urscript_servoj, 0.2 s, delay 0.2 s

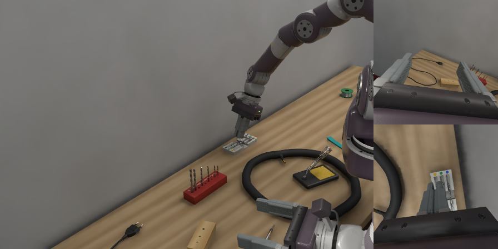R joints 14 59 53 31 -144 -35 -118, 551 -233 73, 20 29 -94, 95 -28 11, 5. L joints 102 64 32 119 -96 -81 149, 246 368 251, 100 5 -7, 5 -100 7, 94. Torso joints 915. Camera 13 945 796, 48 -75 -46, -86 -51 -7
servoj([0.2431, 1.0344, 0.9215, 0.5436, -2.5187, -0.6094, -2.0618]) # right
rq_move(242) # right
servoj([1.7846, 1.1097, 0.5530, 2.0842, -1.6696, -1.4178, 2.6053]) # left
rq_move(0) # left
set_torso([0.915])

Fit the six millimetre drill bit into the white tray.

servoj([0.2147, 1.2162, 0.8266, 0.4596, -2.5038, -0.5955, -2.0470]) # right
rq_move(254) # right
